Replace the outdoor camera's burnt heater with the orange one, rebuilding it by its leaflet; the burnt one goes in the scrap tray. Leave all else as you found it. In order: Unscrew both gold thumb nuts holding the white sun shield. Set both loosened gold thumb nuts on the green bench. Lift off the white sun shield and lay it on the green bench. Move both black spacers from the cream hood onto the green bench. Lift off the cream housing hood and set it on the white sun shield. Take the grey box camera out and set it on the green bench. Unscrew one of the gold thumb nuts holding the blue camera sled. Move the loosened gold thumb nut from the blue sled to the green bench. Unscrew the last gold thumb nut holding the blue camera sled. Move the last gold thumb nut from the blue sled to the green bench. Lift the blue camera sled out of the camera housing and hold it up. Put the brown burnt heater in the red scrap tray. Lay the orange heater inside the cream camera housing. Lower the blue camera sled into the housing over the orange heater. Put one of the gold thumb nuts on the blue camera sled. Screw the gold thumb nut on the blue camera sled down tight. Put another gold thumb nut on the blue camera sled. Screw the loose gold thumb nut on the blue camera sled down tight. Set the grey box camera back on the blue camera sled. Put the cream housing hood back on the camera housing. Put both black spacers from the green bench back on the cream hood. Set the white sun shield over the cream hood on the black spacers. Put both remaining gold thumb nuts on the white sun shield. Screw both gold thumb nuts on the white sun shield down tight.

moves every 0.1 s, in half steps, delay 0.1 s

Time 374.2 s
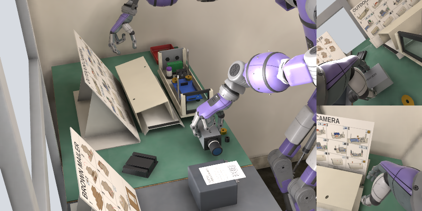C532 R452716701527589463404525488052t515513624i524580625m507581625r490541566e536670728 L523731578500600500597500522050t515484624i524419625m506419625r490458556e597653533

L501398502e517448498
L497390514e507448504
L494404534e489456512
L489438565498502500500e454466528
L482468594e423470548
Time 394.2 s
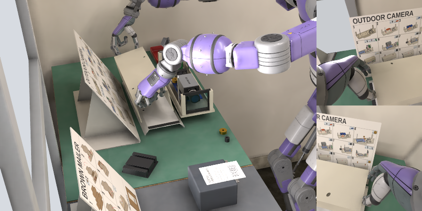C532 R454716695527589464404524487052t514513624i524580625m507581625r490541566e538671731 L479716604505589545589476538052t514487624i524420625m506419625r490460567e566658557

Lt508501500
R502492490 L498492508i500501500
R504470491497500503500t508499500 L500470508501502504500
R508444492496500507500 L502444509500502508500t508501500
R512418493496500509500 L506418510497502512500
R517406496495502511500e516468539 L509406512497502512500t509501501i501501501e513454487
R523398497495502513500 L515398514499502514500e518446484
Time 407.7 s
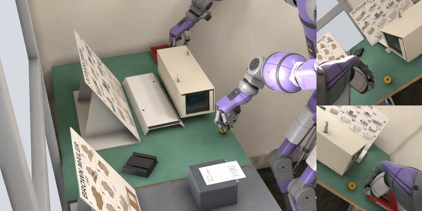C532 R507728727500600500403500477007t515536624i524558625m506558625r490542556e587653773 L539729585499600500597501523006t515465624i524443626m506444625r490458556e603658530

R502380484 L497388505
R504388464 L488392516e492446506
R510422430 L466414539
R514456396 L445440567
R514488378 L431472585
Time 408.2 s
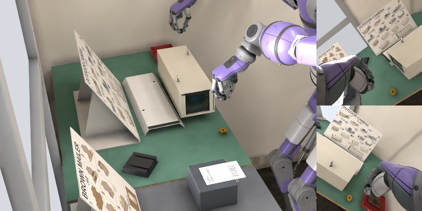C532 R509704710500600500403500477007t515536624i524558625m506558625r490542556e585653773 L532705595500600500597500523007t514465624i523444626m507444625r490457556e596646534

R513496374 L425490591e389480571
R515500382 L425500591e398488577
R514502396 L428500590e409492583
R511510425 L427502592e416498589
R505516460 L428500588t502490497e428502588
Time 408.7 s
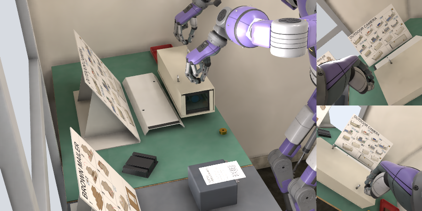C532 R513706685500600500403500478007t515536624i524558625m506558625r490542556e563667762 L512705619500600500597500523007t514465624i523444626m507444625r490457556e570643554

R503514486 L433500583e439506584
L442500573e454506573
L460510548
L480516524
L492512506
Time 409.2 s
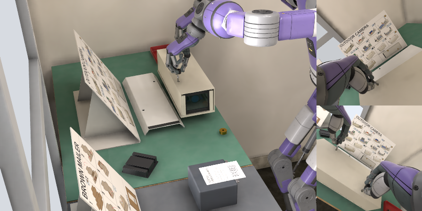C532 R513707684500600500403500477007t515536624i524558625m506558625r490542556e562669760 L501707632500600500597500523007t515465624i523444626m507444625r490457556e559645570

hold
hold
R500500500t500510497i499493498m500496498r500501500
L500502500
R500504498 L500506498
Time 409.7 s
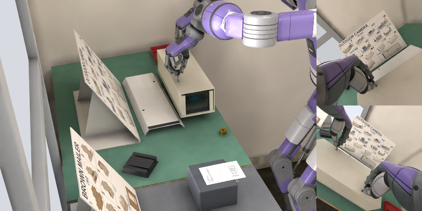C532 R513707684500600500403500477007t515536624i524557625m506558625r490543556e562669760 L501707632500600500597500523007t515465624i523444626m507444625r490457556e559645571

R502508499 L500510498
R502512499 L500512498
R500512500 L500512500
R500512500 L500510500
R500512500 L500510500
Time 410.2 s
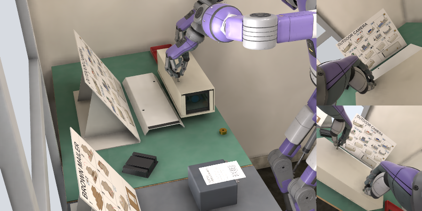C532 R513710683500600500403500477007t514536624i524557625m506558625r490543556e562670760 L501710632500600500597500523007t515465624i523444626m507444625r490457556e559647570

R500512500 L500512500
R500512500 L500512500
R500512500 L500512500
R500512500 L502512500
R500510500 L502512500
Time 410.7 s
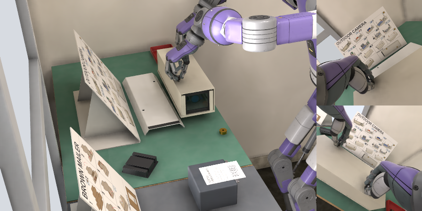C532 R513713683500600500403500477007t514536624i524557625m506558625r490543556e563671761 L501713632500600500597500523007t515465624i523443626m507444625r490457556e559649570

R500510500 L500510500
L500506500
Rt502510497
R500500500
hold
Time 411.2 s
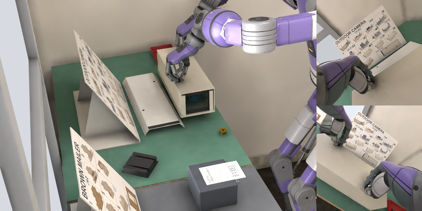C532 R513714683500600500403500477007t514536624i524557625m506558625r490543556e563671761 L501714632500600500597500523007t515465624i523444626m507444625r490457556e559649571

Rt502508498i499495498m500497499 Lt502492498i499505498m499504498
Rt500503499i500498499m500499499 Lt501497499i500502499m500501499
Rt500499500i500501500m500501500 Lt500501500i500499500m500499500
Rt500499500i500502500m500501500 Li500499500m501498500
Rt500498500i500502500m500502500 Lt500502500i499498500m500498500
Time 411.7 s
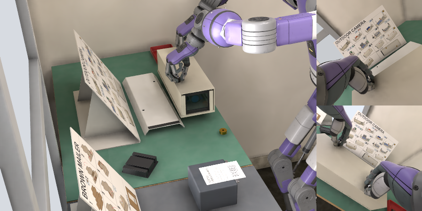C532 R513714683500600500403500477010t514534624i524559625m506559625r490543556e563671761 L502714632500600500597500523010t515467624i524442626m507443625r490457556e559649571

Rt500498500i500502500m500503500 Lt500502500i500498500m500497500
Rt500495500i500506500m500506500r500499501 Lt500506500i500493500m500492500r500501502
Rt500494500i499507500m500506500r500499505 Li500492500m500491500r500501505
Rr500499505 Lt500503500i500494500m500494500r500501505
Rt501498500r500499505 Li500498500r500501506
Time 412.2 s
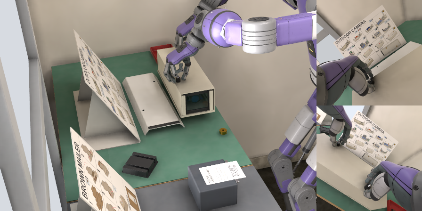C532 R513714683500600500403500477023t514528624i524566625m506566625r490542560e563671761 L502714632500600500597500523024t515473624i524434626m507433625r490458560e559649571

Rr500499505 Lr500501505
Rr500499504 Lr500501504
Rr500499503
hold
R500496500 L500496500r500500501
R500482500 L500482500
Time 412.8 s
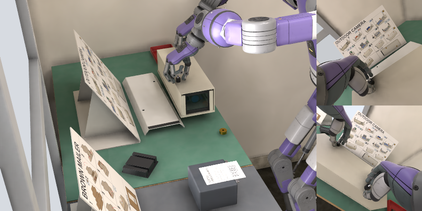C532 R513713683500600500403500477024t515528624i523567625m506566625r490540566e563671761 L502714632500600500597500523024t515473624i524434626m507433625r490460566e559649571

R495468503t500497500i500502500m500503500 L497466495t500503500i500497500m500497500
R477462511496502499500t500491500i500508500m500508500 L490460471504498501500t500509500i500491500m500492500e517474473
R454466522492502498500t500486500i500513500m500513500 L482466438510496502500t500514500i500486500m500487500
R424476536488502497500t500483500i500517500m500516500 L471480405518494504500t500517500i500483500m500484500
R401492547486502497500t500487500i500513500m500513500e501488502 L465494385522494503500t500513500m500487500
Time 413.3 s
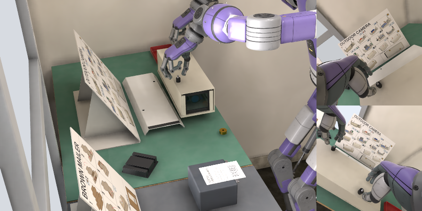C532 R507706686501600496402500478045t515517625i524577626m506577625r490540566e563668761 L499706624498600505597501524045t515483624i524423626m507423625r490460566e564646561

R387498552484504496500t500492500m500508500 L462506374526492504500i500493500
R387500554482504496500 L464520381525490506500e560530430
R391502553482502496500 L474558408525490506500e544544451
R389502554482504496500 L484594439525492506500e532560468
R391512553482504496500 L493620470521492505500e520572486
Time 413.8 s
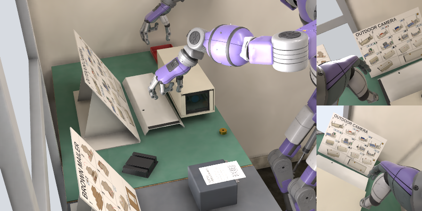C532 R478705699506598482402502480066t515506625i524587626m506587625r490540566e558669757 L491713597493596527595498531065t515493624i524413626m507413625r490460566e577657545

R398530548482504498500 L496622489519492506500e511572498
R428568537482504498500 L500610498516494504500
R458602521484504496500 L502584500512496503500
R484618509486504497500 L501552502
R495622503486502497500 L501534504
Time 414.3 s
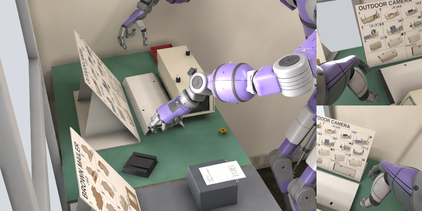C532 R459720708509594466401503483066t515506625i524587626m506587625r490540566e551678747 L490740595488591540593496536065t515493624i524413626m507413625r490460566e579672546

R500602502488502499500 L498522508502500500500
R502578500492502498500 L498520508
R502552499496502499500 L499514504
R501532494
R501522494
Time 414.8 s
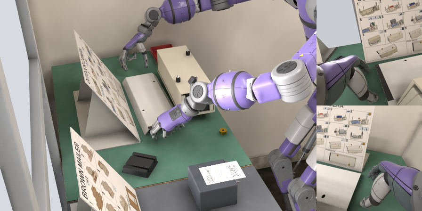C532 R459741708510590459401504484066t515506625i524587626m506587625r490540566e551687743 L489745596488591541593496536065t515493624i524413626m507413625r490460566e578674547

R502520492
R501512494
R500506498
hold
hold
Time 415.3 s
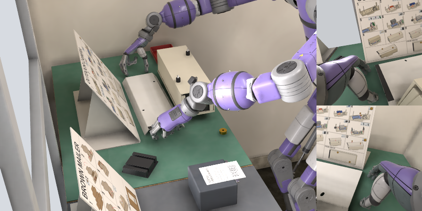C532 R460745707510591459401503484066t515506625i524587626m506587625r490540566e551688742 L490745596488591541593496536065t515493624i524413626m507413625r490460566e578674547

hold
R504500491 L498502508
R508502481e503494507 L496502516500500502500
R509504478 L495504521
R507502477 L495504521
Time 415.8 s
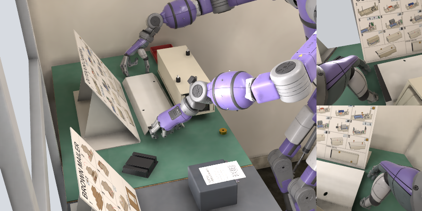C532 R461745704510591459401503484066t515506625i524587626m506587625r490540566e551687743 L489745599487591540593497536065t515493624i524413626m507413625r490460566e577675549

R506504481 L496504518
R505502487 L497500512
R503500488 L497500512
R503498488 L497498512500502500500
R502494490 L498494510t501501500
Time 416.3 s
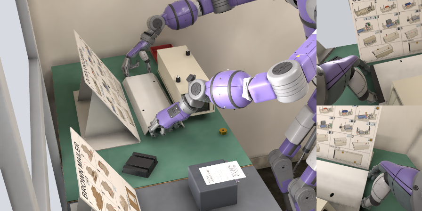C532 R462746700510591459401504485066t513507624i523587625m506587625r490540566e552688743 L488746602488591540593497536065t513493624i523413626m507413625r490460566e576676551

R502488492 L496486507t503501500
R499478494500502500500t504499500i502500500 L490476506
R496470493500504500500t505499500 L481468502500504500500i502500499e487474503
R496466493498504500500 L479466501500506500500t505501500e485470505
R496464493t506499500i502500500 L481462502501506502500t506501501e489472504
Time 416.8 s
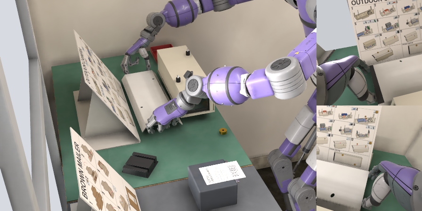C532 R461740700509591459401504487066t512507624i523587625m506587625r490540566e552686745 L485740601489591540594497533065t512493624i523413625m507413625r490460566e574672551

R497452493498502500500t506499500i502500500 L486452505i502500500
R499446494t507499500i503500500 L494448507502502500500t506501501
R501462494 L498462508t507501500
R502482492 Li502500500
Rt507499500 L500494508t507501500
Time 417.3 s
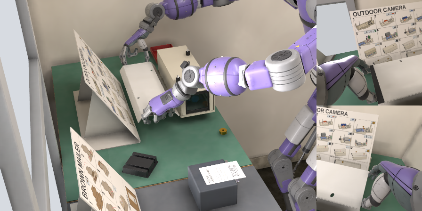C532 R461732700509591459401504488066t514507624i524587625m506587625r490540566e552682746 L484732601489591540594497533066t513494624i523413625m507413625r490460566e574667550

Lt508501500i502500500
R500496492t507499501 Li502499501
L500496508
Rt507499501i501500500 Li502500501
Rt508499500 Lt508501500
R500492490 L500492508
R500470490 L500470510
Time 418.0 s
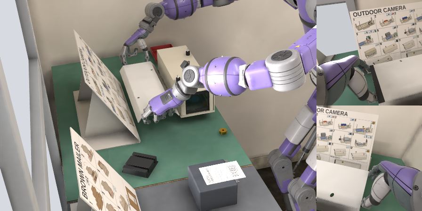C532 R461732700509591459401504488066t514506624i524587625m506587625r490540566e552682746 L484732600489591540594497533066t515493624i524413626m507413625r490460566e574667550

R500444492 L498444510
R500420492 L498422510i502500499
R502412490 L500410510e499452494
R504404491 L502402509
R510410492t508499500 L510408511t508502501i501500500
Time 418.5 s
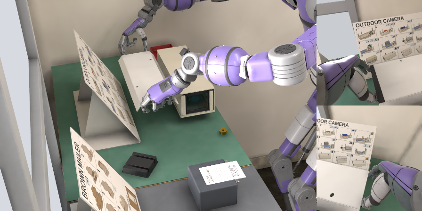C532 R461716700509591459401504488066t514506624i524587625m506587625r490540566e551676749 L484716600489591540594497533066t515494624i524413625m507413625r490460566e575658547

R535426492e516466528 L534426512
R563450494t509498500 L561450512
R583472495 L581472513
R592486495 L589486513t505502500e547488466
R594496493 L591496513t502497500i500503500m499503500r500500499
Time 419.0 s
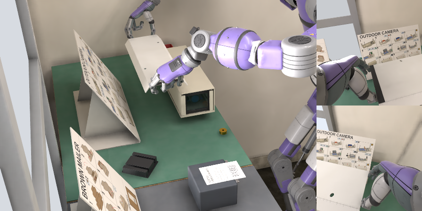C532 R474703701508591459401504488066t514506624i524587625m506587625r490540566e561669760 L496703601489591540594497533067t514494625i524413625m507413625r490460566e584653540

R594498493 L591496513t501492500i499505500m499505500r500500497
R590500494 L589500513500502498500t502490500i500506501m500505500
R581502494t510499500 L582504511i501504501r500500497
R557518495i501501500 L553520508t504496500i502502500m500499500r500500497
R526532494t509500500 L523532507t504500500i502501500e507510496
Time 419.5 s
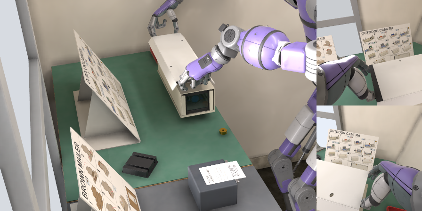C532 R496704702508591459401504488067t515505624i524587625m506587625r490540566e577660770 L519704602489591540594497533055t511486625i522415626m506418625r490459562e596654533

R506534493 L506534508t504502500i502501500m500497500r500500497
R499522494 L502522509t504503500i502500500r500499498
R501508494 L502508509t504503500m500498500r500499500
R504502493 Lt504503500r500500502
Lt504503500
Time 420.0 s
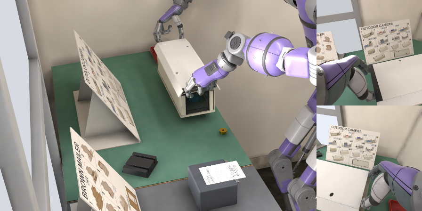C532 R497710702509591459401504488066t516506624i524587625m506587625r490540566e577661770 L520710602490591540594496533059t511488624i522414625m506415625r490459560e596656533

Rt508500501 Lt504503500i502500500r500501502
Lm500499500r500500502
hold
Rt508501500i501502500 Lt504503500
Rt502501500i500499500m500498500 Lt504503501r500500501
Rt501506500i500496500m500496500r500500498
R499498494t501510499i500494500m500494499r500500497 L502500509
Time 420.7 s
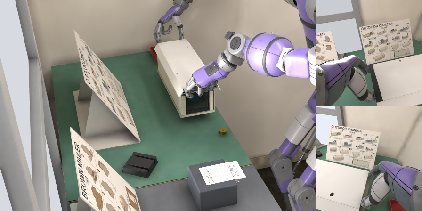C532 R497710702509591459401504488064t513507625i523587625m506585625r490540565e577661770 L520710602490591540594496533061t511490624i522414625m506414625r490459564e596656533

Rm500496499 L502502509501500502500
R499500496500498502500t503506500i501497500m500499500r500500497 L502502509
Rt502500500i501499500m500502500r500500497 L502500509
R501502496t502498500i501500500m500503500 L503502507t504502500
R501504496t503497500m500503500r500501498 L503504507
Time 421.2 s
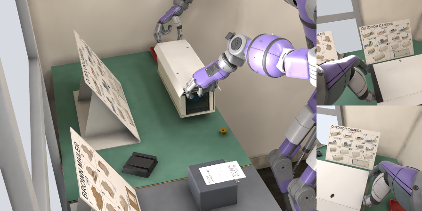C532 R497711702508591459401504488055t512514624i522585625m506583625r490540561e577661770 L520711603489591540594497533061t511490625i522415625m506413625r490459564e596657533

R501504494t503497500i502501500r500501500 L503504507
R501504494t503497500r500501501 L501504506
R501506494t503497500m500501500r500500502 L501506506
R501506494r500500502 L501506506
Rt503497500 L501504506
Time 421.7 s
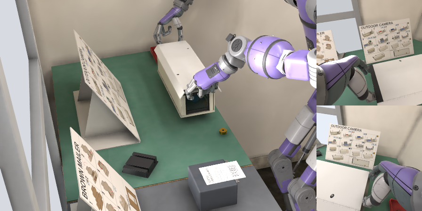C532 R497713702509591459401504488059t512511624i522585625m506586625r490541562e577662770 L520713603489591540594497533061t511490624i522414625m506413625r490459564e596658533

R501500494r500500502
hold
Rt503497501
hold
hold
hold
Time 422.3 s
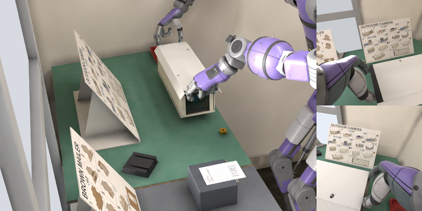C532 R497713702508591459401504488061t512510624i522585625m506586625r490541563e577662770 L520713603489591540594497533061t511490624i522415625m506413625r490459564e596658533

R499500494r500499501 L501500506
R499504494i501501500 L501504506
R501506496 L501506506
R501506496 L499506506
hold
hold
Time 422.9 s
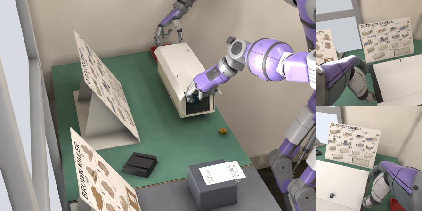C532 R497714702508591459401504488061t513510624i522585625m506586625r490540564e577662770 L520715603489591540594497533062t512490624i522414625m506413625r490459564e596659533

hold
hold
Rt502497500i502502500m500501500 L501498504t503502500i502498500m500499500r500500501
R500502500t502495500i502503500m500503501r500500501 L501498502t503504500i502497500m500498500
R499502506t502494500i502505500m500504501 L503498497t503506500i502495500m500496500r500501502
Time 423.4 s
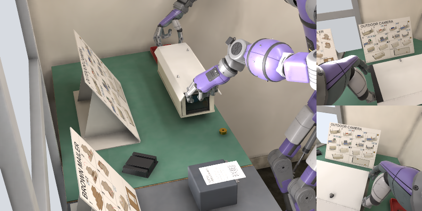C532 R497714702509591459401504487062t513509624i522586625m506587625r490540565e577662770 L520715603489591540594497533063t512491624i522414625m506413625r490459564e596659533

R499500512t502502500i501497500m500497500r500500502 L507498489t503497500i501503500m500503500
R504498528503498503500t501509500i501490500m500490500r500500501 L516498477496502499500t503490500i501510500m500510500
R513500542511496505500t500511500i500488500m500488500 L530500470488502497500t501488500i500512500m500512500
R540516550525494506500t500505500i500493500 L555518476474506496500t501491500i500510500m500511500e523490491
R564540552539492509500t500504500i500498500m500498500r500500499 L575542487461510493500t500497500i500501500m500501500
